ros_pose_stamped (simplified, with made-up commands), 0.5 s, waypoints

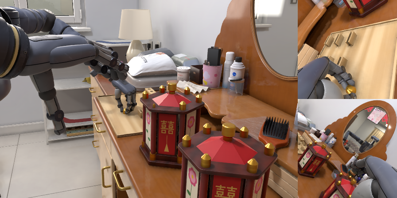R 401 -330 322, 34 37 -86, 58 64 50, 96, tips 15 -12 123, 21 106 124, 4 106 125, -13 107 122, -28 104 102. L 454 392 23, 0 0 -100, -86 51 0, 12, tips 15 -31 125, 24 -59 126, 6 -59 126, -10 -40 66, -22 -39 60. Base. Camera 464 -749 462, 7 94 -32, 100 -7 1
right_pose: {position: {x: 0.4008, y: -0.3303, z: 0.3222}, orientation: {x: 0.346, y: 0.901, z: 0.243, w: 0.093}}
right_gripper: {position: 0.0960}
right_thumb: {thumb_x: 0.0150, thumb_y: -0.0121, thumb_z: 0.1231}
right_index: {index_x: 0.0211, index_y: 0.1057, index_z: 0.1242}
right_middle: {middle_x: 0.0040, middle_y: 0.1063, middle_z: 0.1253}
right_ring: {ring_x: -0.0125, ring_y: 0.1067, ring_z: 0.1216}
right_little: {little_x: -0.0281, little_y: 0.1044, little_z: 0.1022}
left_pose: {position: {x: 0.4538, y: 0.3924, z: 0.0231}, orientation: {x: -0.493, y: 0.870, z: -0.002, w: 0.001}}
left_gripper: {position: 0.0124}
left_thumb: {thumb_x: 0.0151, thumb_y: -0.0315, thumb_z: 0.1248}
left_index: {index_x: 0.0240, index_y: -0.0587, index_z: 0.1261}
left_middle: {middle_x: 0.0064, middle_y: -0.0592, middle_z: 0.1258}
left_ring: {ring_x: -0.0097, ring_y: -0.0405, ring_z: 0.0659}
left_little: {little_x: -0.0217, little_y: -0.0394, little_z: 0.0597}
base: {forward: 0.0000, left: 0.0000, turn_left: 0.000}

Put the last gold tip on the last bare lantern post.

right_pose: {position: {x: 0.4015, y: -0.3296, z: 0.3222}, orientation: {x: 0.349, y: 0.901, z: 0.240, w: 0.091}}
right_thumb: {thumb_x: 0.0149, thumb_y: -0.0120, thumb_z: 0.1231}
left_pose: {position: {x: 0.4537, y: 0.3904, z: 0.0431}, orientation: {x: -0.493, y: 0.870, z: -0.005, w: 0.002}}
left_gripper: {position: 0.0000}
left_thumb: {thumb_x: 0.0161, thumb_y: -0.0470, thumb_z: 0.1196}
left_index: {index_x: 0.0224, index_y: -0.0511, index_z: 0.1228}
left_middle: {middle_x: 0.0056, middle_y: -0.0511, middle_z: 0.1215}
left_ring: {ring_x: -0.0096, ring_y: -0.0405, ring_z: 0.0611}
left_little: {little_x: -0.0205, little_y: -0.0395, little_z: 0.0554}
base: {forward: -0.0001, left: 0.0000, turn_left: 0.000}
